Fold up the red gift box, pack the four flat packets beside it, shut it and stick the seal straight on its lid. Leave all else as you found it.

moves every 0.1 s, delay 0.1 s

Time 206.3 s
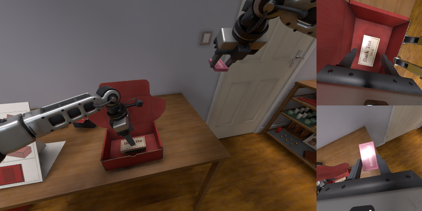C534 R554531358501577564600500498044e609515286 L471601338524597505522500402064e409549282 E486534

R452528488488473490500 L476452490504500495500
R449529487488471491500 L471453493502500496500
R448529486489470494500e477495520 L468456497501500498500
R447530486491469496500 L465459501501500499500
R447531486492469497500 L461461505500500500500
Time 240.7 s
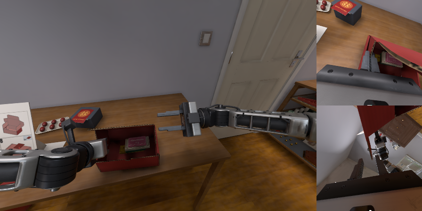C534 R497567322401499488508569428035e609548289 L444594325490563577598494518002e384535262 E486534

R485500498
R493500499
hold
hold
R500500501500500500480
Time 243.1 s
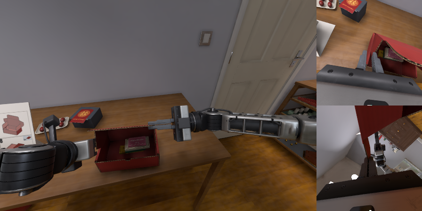C534 R491568319401499489507577437002e606551291 L437589316492572568598494518016e378529252 E486534

R501529489552501506500 L490507483480510485500
R500532493555501507500 L494505483480510484484
R500531498555501507500 L511500485480510484500
R500529502552501507500e494523493 L529495488481510485500
R499525505546501506500 L543493492486508490500
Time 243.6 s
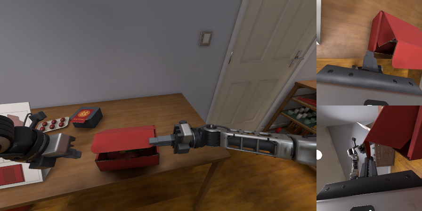C534 R492583314401499488497597522002e606563286 L434590308523590537596473507000e373527238 E486534

R499520507539501505500 L549493496491505494500
R499513506528501503500 L551495499e519489539
R500508504518500502500 L550497502e524487540
R500503502509500501500 L546503509e527492540
R500501501 L538509516e527500537
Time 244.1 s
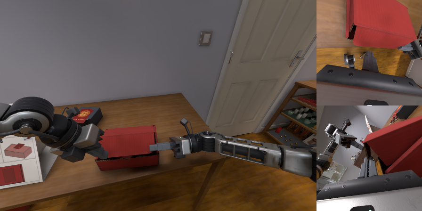C534 R491593317401500488491566575002e602571284 L460587306534592521593464503000e382522256 E486534

L524511516500500499500e519505525
L511509512e512504514
L503505507e504502505
hold
hold
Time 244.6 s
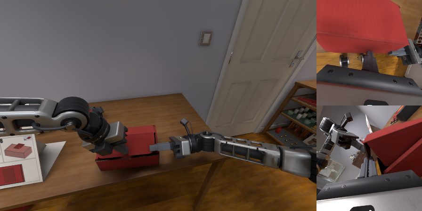C534 R491593317401500488491564576002e602571284 L471592313535592520593464504000e391522268 E486534

hold
R500500500501500501514
R500500500501500501508
hold
R500500500
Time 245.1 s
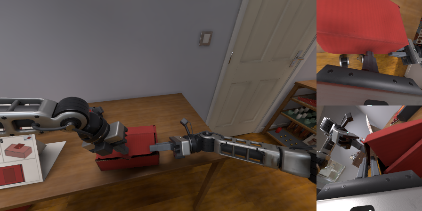C534 R491593317401499488491564577010e602571284 L471592313535591521593464503000e391523268 E486534

R504500501
R510500501
R520500502
R530501504
R528500515496502495500
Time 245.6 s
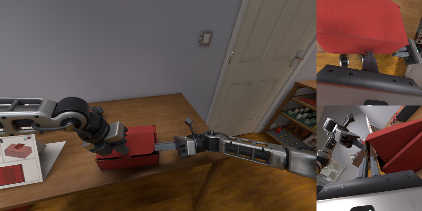C534 R497593318401499488491563577010e605570283 L471592313535591521593464503000e391523268 E486534

R516500532489506485500
R505500544484509479490
R501500547483510477500
R495501544483509476500
R485502539483510476500
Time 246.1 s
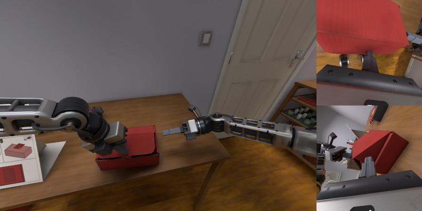C534 R504593337404528498522578559000e606559288 L471592313535591521593464503000e391523268 E486534

R477503535483510476500
R474503532483510477500e459467540
R470505531483511476500
R462508529483511476500
R456511524484509478500
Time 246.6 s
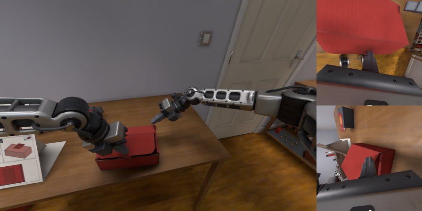C534 R490595355425566498563573526000e587543308 L471592313535591521593464503000e391523268 E486534

R454515518488508482500
R453519511492505488500
R451525503
R461525495
R482520488500501501500
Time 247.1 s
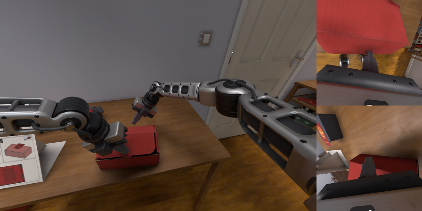C534 R465605362442581492580559509000e549541318 L471592313535591521593464503000e391522268 E486534

R498512486
R502505487
R501501492 L499503503503500501500
L499507508510500503500
R499501496 L499509511514499504500
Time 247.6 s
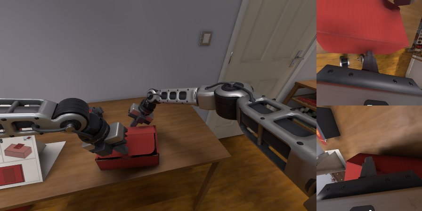C534 R464609357441581493580559509000e549543317 L471593313534591524594465502000e391523268 E486534

L500510511515499505500
L500511508513499505500
L500513505511499503500
L500514501509499501500
L501514498508500500500
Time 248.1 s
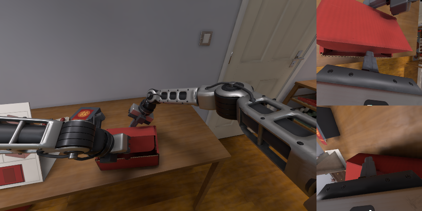C534 R464609357441581493580559509000e549543317 L471598317527585545596472496000e392526270 E486534

L501513497507500500500
L501513494506500501500e500514501
L501510494504500501500
hold
hold
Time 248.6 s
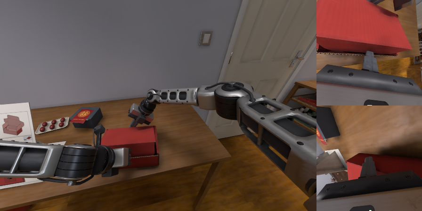C534 R464609357441581493580559509000e549543317 L471604315526580554596473493000e391533270 E486534

hold
R498500503
R498495509
R499477508500500497500
R502460501501500494500
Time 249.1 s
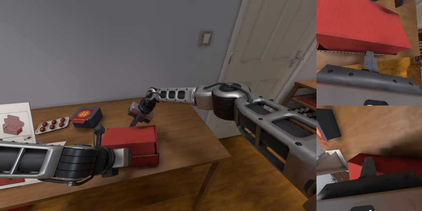C534 R463607359442581493580559508000e548543317 L471604315526580554596473493000e391533270 E486534

R509461487501500494500
R516474474500500496500
R519482467500500497500
R517484465500500497500e527472495
R512489462e521474494
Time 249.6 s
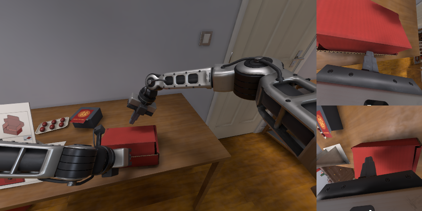C534 R470591348449586494585552509000e557527317 L471604315526580554596473493000e391533270 E486534

R507495461 L500500499
R504504469 L501501494
R502513478 L499502487
R501517487 L487500485
R501518492 L472496487e477492473
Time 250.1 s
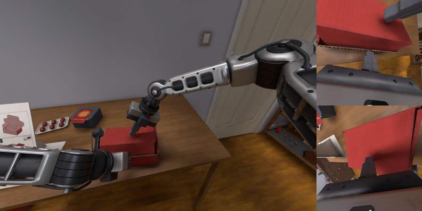C534 R472592332450586494586551509000e564519315 L470604311526580554596473493000e390534269 E486534

R500518494 L460490490e470484460
R500520494 L453485493e469481450
R500518496 L451479494e472484443
R500517497 L454474494e476491440
R501511499 L459470495e484494445
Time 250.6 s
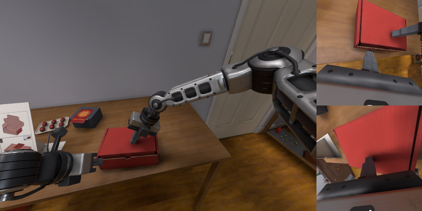C534 R473601330449586494586551509000e563522316 L447596307526580554596473493000e376528247 E486534

R500502499 L466470497e489497453
R500489500 L481480498e495499473
R500479500 L494493500
R500483501
hold
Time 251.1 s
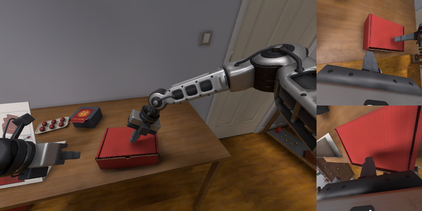C534 R473597329449586494586551509000e564521315 L436586305527580554596473493000e370526227 E486534

R500499500
hold
hold
hold
R510488503506489500500 L496493502504507510540
R520477506512478500500 L491486506508514520540
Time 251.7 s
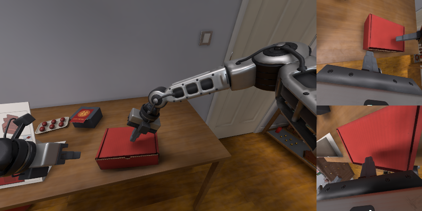C534 R473596329450586494586551509000e564520315 L436586306526580554596473493000e370526228 E486534

R526476508514474501500 L488485512509517525532
R529484509514474501500 L484491517508517525500
R531491511514474501500 L480497523507517525500
R531495511514474500500 L477501528506517525500
R531499511514474500500 L474505532506516526500
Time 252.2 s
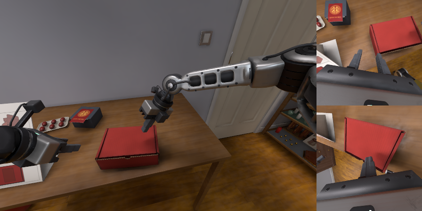C534 R487587334452587493570543557000e578521312 L428581313509579561592517464042e372521232 E486534

R531502511514473501500e520505492 L472508536506516526500
R529505511514473501500e518506492 L472511538505516525500e505505521
R526506511514474500500 L472513540504515525500e505511522
R523507509514474500500 L472516540503514525500e507509524
R519506508514473500500 L473516540503514524500e508510524
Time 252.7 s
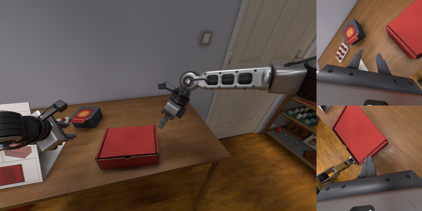C534 R503588339455589493533523592000e588525307 L414586333492573568559559444042e375522243 E486534

R514504507514473500500 L474517540503513524500e509512524
R509503506513476500500 L475518541503512524500
R505502503508485500500 L476519541502512526500
L479518538502512525500e514519525
L488512523501508516500e508517514
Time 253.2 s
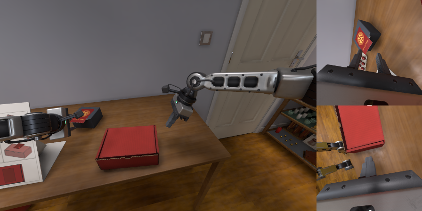C534 R509590343457590495491501600000e592528306 L400595355477562575511578438042e381528258 E486534

Le503507505
L500499500
L500500500
hold
L499502501
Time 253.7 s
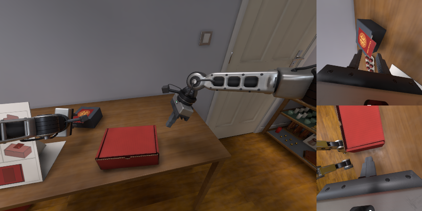C534 R510590343457590495490501600000e592527306 L397598361474558577495579439042e384532261 E486534

L496507505
L493513511
L493514515
L494512515
L496509512
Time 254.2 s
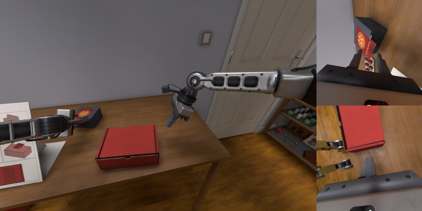C534 R510590343457590495490501600000e592527306 L395602365474558577496579439042e386535264 E486534

L498506507
L499502504
hold
hold
L500500499500500500497
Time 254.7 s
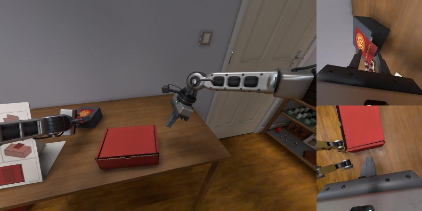C534 R509590343457590495490501600000e592527306 L393605369474558577496579439042e388537267 E486534

hold
L500500500500500500497
hold
L500500500500500500497
hold
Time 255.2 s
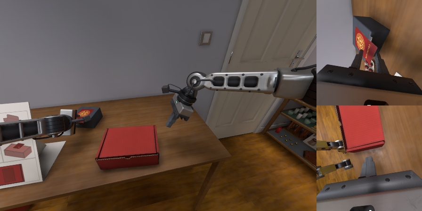C534 R509590343457590495490501600000e592527306 L393605369474558577496579439036e388537267 E486534

L500500500500500500497
hold
L500500500500500500497
hold
L500500500500500500497
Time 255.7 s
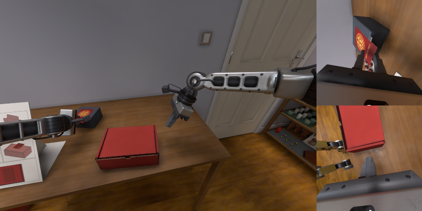C534 R509590343457590495490501600000e592527306 L393605369474558577496579439027e388537267 E486534

hold
L500500500500500500497
hold
L500500500500500500497
hold
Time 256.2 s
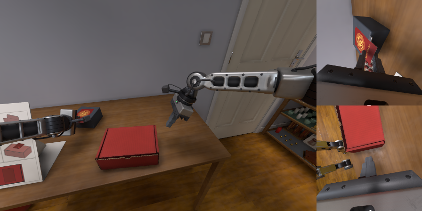C534 R509590343457590495490501600000e592527306 L393605369474558577496579439021e388537267 E486534

L500500500500500500497
hold
L500500500500500500497
hold
L500500500500500500497
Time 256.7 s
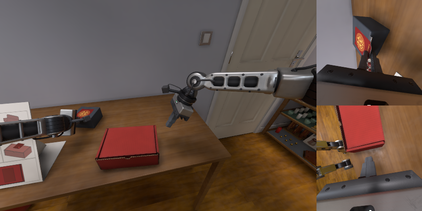C534 R509590343457590495490501600000e592527306 L393605369474558577496579439012e388537267 E486534

hold
L500501500500500500497
hold
hold
hold
